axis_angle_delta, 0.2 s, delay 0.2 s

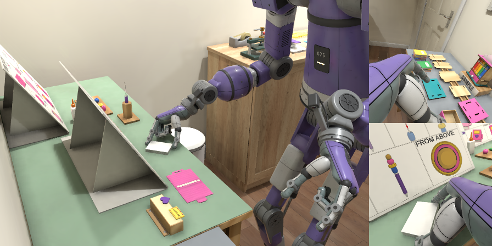R 406 -263 792, 49 49 -72, 71 -71 0, 49, tips 18 7 124, 16 97 126, 6 45 63, -10 43 56. L 397 303 951, 77 -7 -63, -8 -100 2, 51, tips 15 -2 124, 15 -92 125, 6 -43 74, -10 -40 66. Base. Camera 821 623 1385, -43 -77 -47, -87 49 -1

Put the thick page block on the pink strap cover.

right position: 0.0 0.0 0.0; gripper: 5.5; thumb: -0.1 -0.4 0.0; index: 0.0 0.3 -0.1; middle: 0.0 0.0 0.0; ring: 0.0 0.0 0.1
left position: 0.0 0.0 0.0; gripper: 5.1; thumb: 0.0 0.0 0.0; index: 0.0 0.0 0.0; middle: 0.0 0.0 0.0; ring: 0.0 -0.1 -0.1
base: 0.0 0.0 0.0
